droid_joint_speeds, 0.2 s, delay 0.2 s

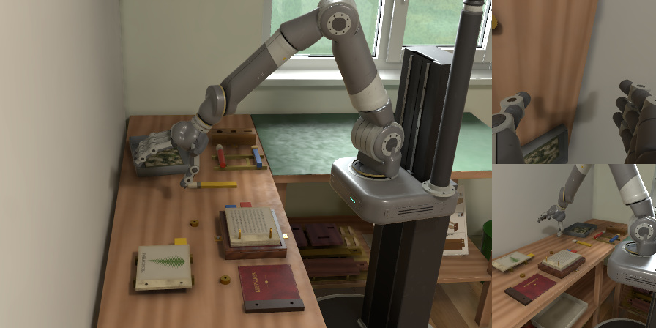R joints -10 21 -32 119 58 12 -71, 651 -191 140, 58 -20 -79, 80 -5 59, 141, tips 0 -83 176, 30 81 179, 0 81 179, -30 81 178. Torso joints 660. Base. Camera 918 1412 913, -28 -86 -42, -95 30 3

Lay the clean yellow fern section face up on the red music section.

[-0.69, 0.27, -0.45, -0.32, -1.21, 0.67, 1.36, 0.08, 0.000, 0.000, 0.000, 0.000, 0.000, 0.000, 0.000, 0.000, 0.000, 0.000, 0.000, 0.000, -0.005, 0.000, 0.000, 0.00]
